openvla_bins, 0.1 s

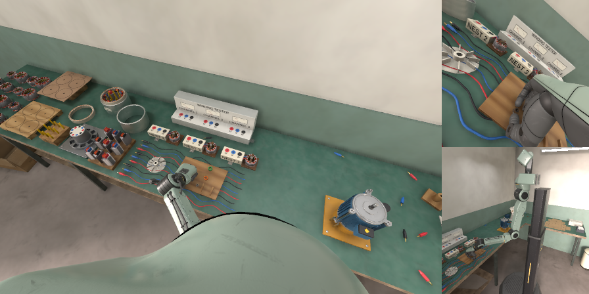R -173 170 1007, 1 55 83, 32 -79 52, 9, tips 22 37 129, 23 76 130, 8 53 90, -14 48 79. Base. Head 19 54. Camera 923, 0 -58 -81

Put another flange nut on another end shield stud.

128 128 129 128 127 128 11 128 130 128 128 126 128 128 128 128 128 128 128 128 128 128 128 128
